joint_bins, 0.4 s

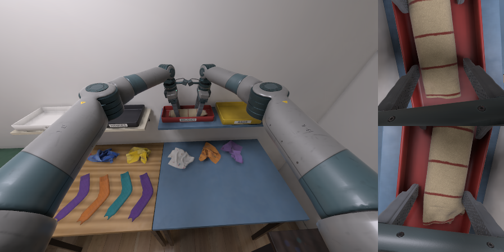R joints 94 5 -96 37 102 -80 -63, 833 -55 378, 9 16 -98, 99 5 10, 86. L joints 94 9 -94 43 100 -80 -54, 828 68 379, 10 -17 -98, -99 -5 -9, 86. Torso joints 869. Base. Head 0 39. Camera 143 0 824, 77 0 -63, 0 -100 0

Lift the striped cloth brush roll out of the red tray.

128 127 128 126 128 128 127 158 128 127 128 126 128 128 127 159 128 128 128 128 128 128
